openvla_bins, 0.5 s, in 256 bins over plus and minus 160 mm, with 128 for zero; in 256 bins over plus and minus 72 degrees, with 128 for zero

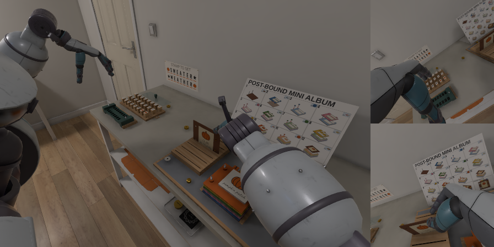R 137 24 699, -43 16 89, 88 -16 45, 4, tips 21 41 153, 24 75 155, 8 54 93. L -415 -220 842, 3 83 55, -76 38 -53, 119, tips 21 14 152, 30 -130 154, 6 -130 154. Base. Camera 1353, -3 -83 -55

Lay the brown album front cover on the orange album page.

128 147 143 128 128 128 8 128 128 128 128 128 128 128 128 128 128 128 128 128 128 128 255 128 128 128 128 128 128 128 128 128 128 128 128
